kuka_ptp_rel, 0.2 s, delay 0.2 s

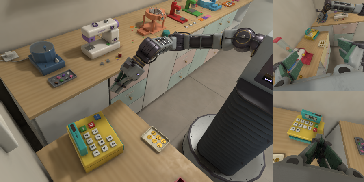R joints 38 63 -20 98 -130 71 27, 699 -510 229, 71 -12 -70, -18 -98 0, 0. L joints 42 47 -14 136 -93 74 2, 458 81 383, 39 -79 -47, -90 -44 -1, 112. Torso joints 189. Camera 1072 -66 818, -53 -45 -72, -71 70 8

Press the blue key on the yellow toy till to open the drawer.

R: PTP_REL {A1 1.64, A2 -3.02, A3 -1.82, A4 -4.77, A5 -2.33, A6 -1.87, A7 -0.47}
L: PTP_REL {A1 0.02, A2 0.01, A3 0.01, A4 0.07, A5 0.00, A6 0.01, A7 0.06}
